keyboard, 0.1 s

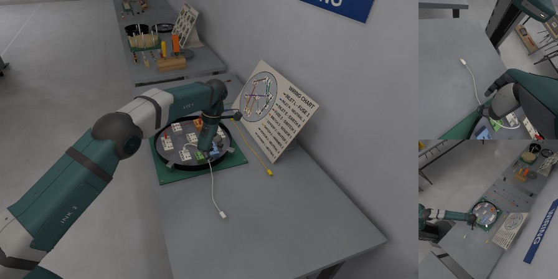R 25 616 653, 36 90 24, -68 43 -59, 13, tips 15 27 124, 16 67 125, 7 43 74. Base. Camera 766, 0 65 76, 100 0 0

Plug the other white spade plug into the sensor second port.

> x1 B 4 0 -0.7
